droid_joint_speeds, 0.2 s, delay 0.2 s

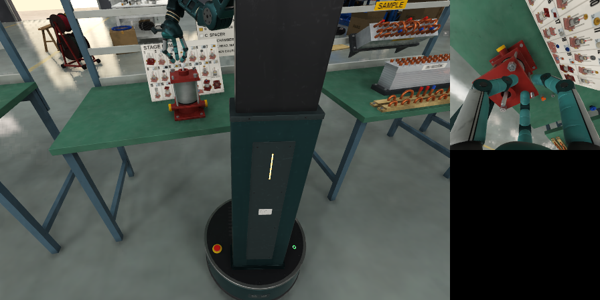R joints -38 39 68 39 -106 98, 437 353 1026, 2 -4 -100, 66 -75 4, 29, tips 0 -23 152, 20 11 153, -20 11 153. Torso joints 823. Base. Camera -659 124 1328, 79 2 -62, 0 -100 -3

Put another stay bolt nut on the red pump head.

[0.49, -0.41, 0.44, -0.20, 0.50, 0.70, 0.80, 0.000, 0.000, 0.000, 0.000, 0.000, 0.000, 0.000, 0.000, 0.000, 0.000, 0.000, 0.000, 0.00]
